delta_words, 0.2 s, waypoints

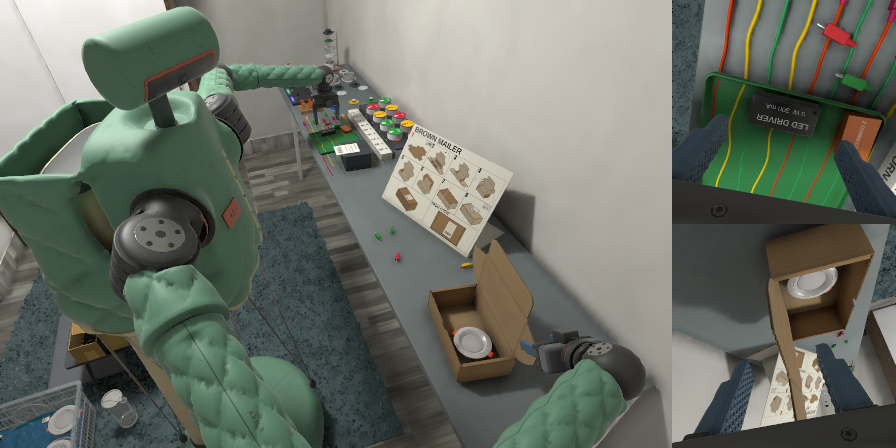R 385 781 499, -10 70 71, -99 0 -14, 56. L -92 909 1813, -1 100 0, 93 0 36, 93. Base. Camera 989, -4 65 76, 100 5 0

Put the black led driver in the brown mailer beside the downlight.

R right 0 L left 1 down 29 near 1 tipaway 0 B500500500
